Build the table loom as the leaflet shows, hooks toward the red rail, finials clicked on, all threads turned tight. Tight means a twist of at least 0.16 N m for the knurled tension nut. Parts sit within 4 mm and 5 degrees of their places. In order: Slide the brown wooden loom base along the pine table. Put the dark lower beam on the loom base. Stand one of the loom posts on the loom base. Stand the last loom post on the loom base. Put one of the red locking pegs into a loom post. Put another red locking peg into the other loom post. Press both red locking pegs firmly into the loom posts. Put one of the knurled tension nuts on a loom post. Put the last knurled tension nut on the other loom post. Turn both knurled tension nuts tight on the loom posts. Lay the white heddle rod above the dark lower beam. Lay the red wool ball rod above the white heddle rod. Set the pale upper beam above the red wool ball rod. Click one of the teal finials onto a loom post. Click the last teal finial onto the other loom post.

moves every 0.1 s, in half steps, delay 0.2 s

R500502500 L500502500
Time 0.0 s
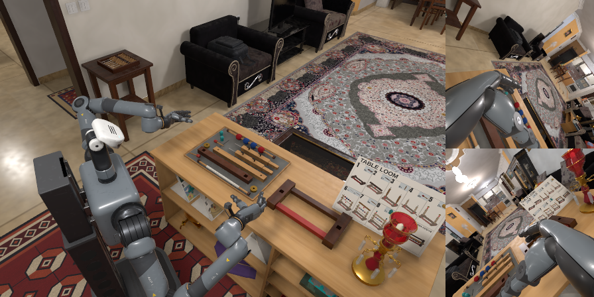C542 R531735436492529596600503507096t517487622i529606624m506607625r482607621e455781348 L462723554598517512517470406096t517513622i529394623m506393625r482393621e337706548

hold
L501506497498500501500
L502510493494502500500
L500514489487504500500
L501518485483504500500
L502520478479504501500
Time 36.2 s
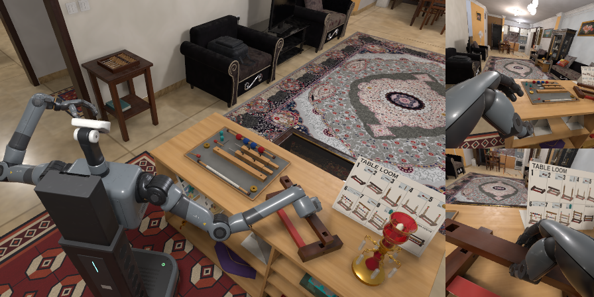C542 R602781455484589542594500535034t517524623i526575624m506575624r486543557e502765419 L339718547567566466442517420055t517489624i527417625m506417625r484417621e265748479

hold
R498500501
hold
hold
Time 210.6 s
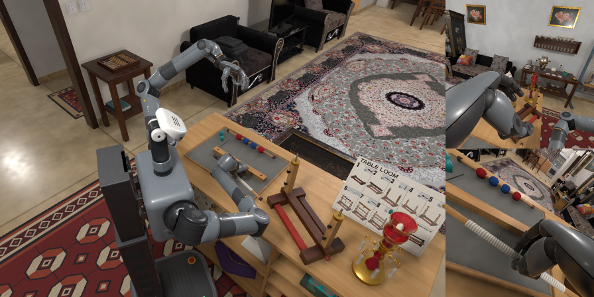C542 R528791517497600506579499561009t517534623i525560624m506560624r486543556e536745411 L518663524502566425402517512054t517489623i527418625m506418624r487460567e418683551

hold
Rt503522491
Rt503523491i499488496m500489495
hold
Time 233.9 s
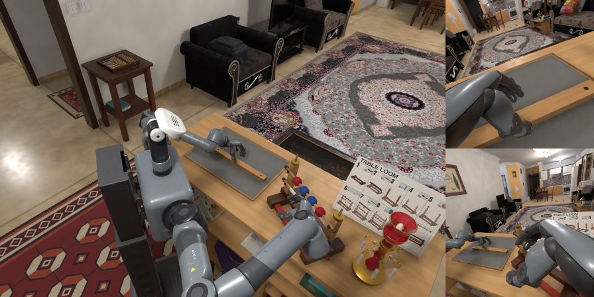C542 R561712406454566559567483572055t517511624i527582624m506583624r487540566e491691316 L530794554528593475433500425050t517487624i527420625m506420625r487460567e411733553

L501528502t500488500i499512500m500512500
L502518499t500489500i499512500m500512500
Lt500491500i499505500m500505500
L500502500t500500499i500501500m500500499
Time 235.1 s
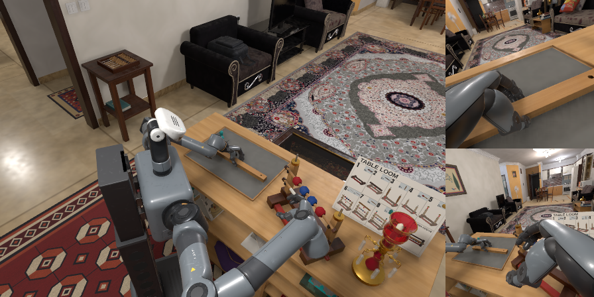C542 R561712406454566559567483572055t517511624i527582624m506583624r487540566e491691316 L530801554528593475433500425028t517476623i525432625m506432624r487460562e411738551

L500476500
L501450497r500499498
L502436482500502500500e499442515
L506426464500504500500e506440515
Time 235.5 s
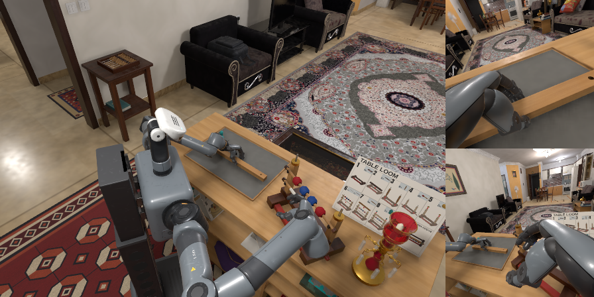C542 R561713406454566559567483572055t517511624i527582624m506583624r487540566e491691316 L530796554528593475434500425028t516476623i525432625m506432624r487460559e411734552

L512424445500506500500r500499499e509448514
L516428428500508500500e519464512
L520432420500510500500e526476512
L523432419500510500500e535486513
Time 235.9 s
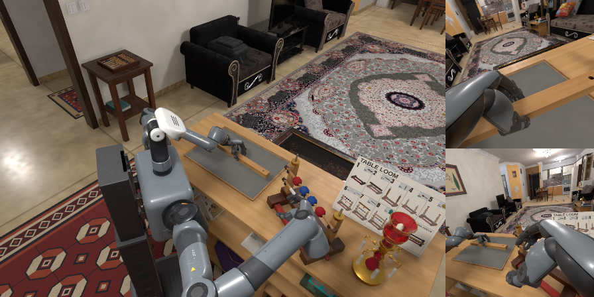C542 R561713406454566559567483572055t517511624i527582624m506583624r487540566e491690316 L532779542527593474431500428028t516476623i525432625m506432624r487458557e413725555

L528432419500510500500e545498513
L530432421500510500500e558504513
L532434420500510500500
L537434420498510501500
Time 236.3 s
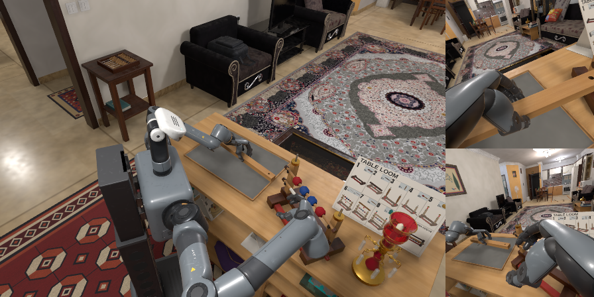C542 R561712406454566559567483572055t517511624i527582624m506583624r487540566e491690316 L538764525525593473425501433028t516476623i525432625m506432624r487458557e423725558

L541434421498510501500
L542436423500510500500
L546438423500510500500
L549438424499512498500
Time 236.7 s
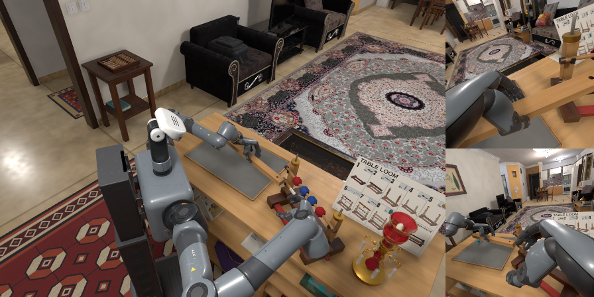C542 R561712406454566559567483572055t517511624i527582624m506583624r487540566e491691316 L546750507523593471421500439028t516476623i525432625m506432624r487458557e443730558

L552440426499512498500
L554442427500510500500
L556442426500510500500
L559444427499512498500
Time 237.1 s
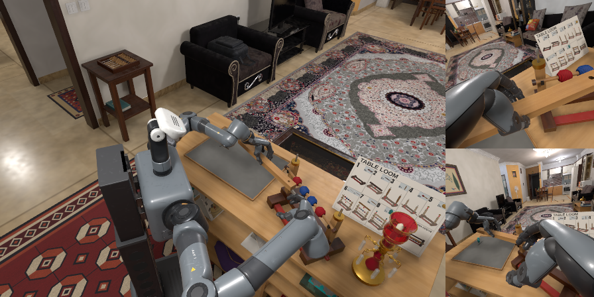C542 R561712406454566559567483572055t517511624i527582624m506583624r487540566e491691316 L558736491520593469416500445028t516476623i525432625m506432624r487458557e467729552

L564444430499512498500e587458453
L565448433498510501500
L568450435497510499500
L572452435499510498500
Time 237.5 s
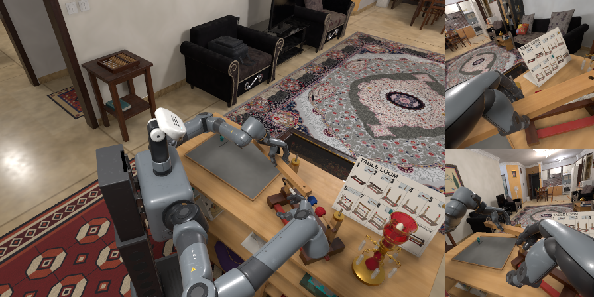C542 R561712406454566559567483572055t517511624i527582624m506583624r487540566e491690316 L571724475517593467412499453028t516476623i525432625m506432624r487458557e487721541

L578454439499510498500
L581458442499510498500
L584466446499510498500t505473491r500499499
L583476453499510496500
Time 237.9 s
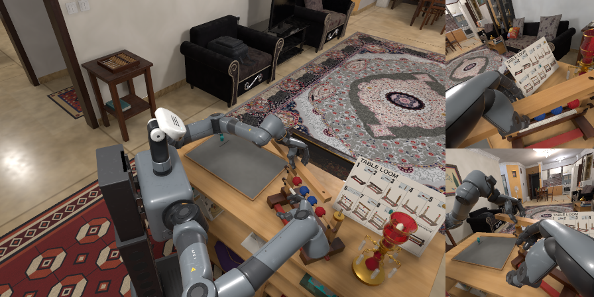C542 R561713406454566559567483572055t517511624i527582624m506583624r487540566e491690316 L588714461514593466408499460028t516476623i525432625m506432624r487458557e501713526

L565508468499508496500
L541534483
L519530495
L505512502497500499500
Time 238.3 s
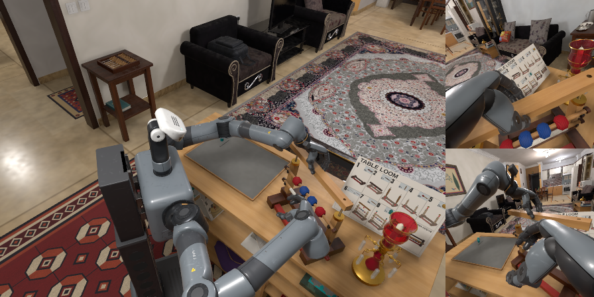C542 R561713406454566559567483572055t517511624i527582624m506583624r487540566e491690316 L602714452512593466406500466028t518476623i525432625m506432624r486457556e508709513

hold
L499500503
L501502502
L501506504t502473492m500513496
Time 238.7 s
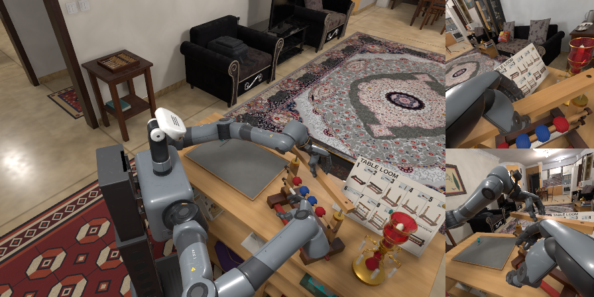C542 R561712406454566559567483572055t517511624i527582624m506583624r487540566e491690316 L603716452512593465406500466028t518476623i525432625m506432624r486457556e508710513

L500510504501502497500
L500510504
L500510504499502498500
L500512504t503475492i499514496m500512495
